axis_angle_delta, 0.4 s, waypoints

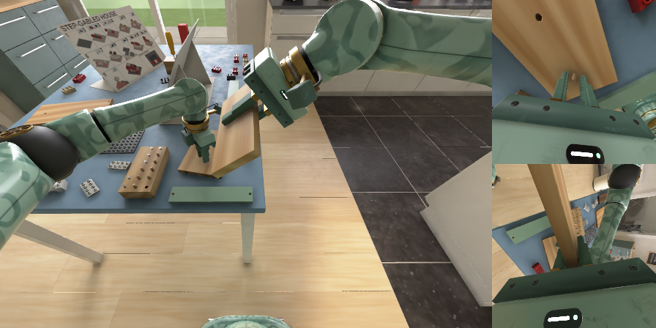R 469 24 268, 0 77 -64, 1 64 77, 15. L 596 138 36, -2 3 -100, -79 -61 -1, 22. Base. Head 0 50. Camera 190 0 482, 64 0 -77, 0 -100 0

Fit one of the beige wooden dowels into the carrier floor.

right position: 0.0 0.0 0.0; gripper: 0.0
left position: -1.0 1.0 4.0; rotation: -0.36 -0.93 0.07 0.5
base: 0.0 -0.1 0.0
